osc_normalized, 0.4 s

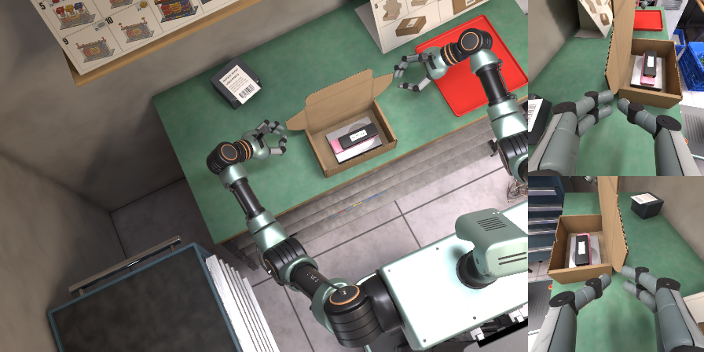R 634 -191 976, 21 75 -63, 98 -18 11, 14, tips 0 -15 144, 12 15 146, -12 16 145. L 633 189 978, 21 -75 -63, -98 -19 -10, 5, tips 0 10 141, 12 -12 144, -12 -12 144. Base. Camera 32 281 2571, 30 0 -95, -40 -91 -13

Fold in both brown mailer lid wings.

[0.038, 0.173, 0.008, -0.003, -0.012, -0.002, 0.68, 0.000, -0.018, 0.005, 0.000, 0.017, 0.003, 0.000, 0.008, 0.003, 0.050, -0.177, 0.002, -0.002, -0.008, 0.001, 0.69, 0.000, 0.000, 0.000, 0.000, 0.000, 0.000, 0.000, 0.000, 0.000, 0.000, 0.000, 0.000]
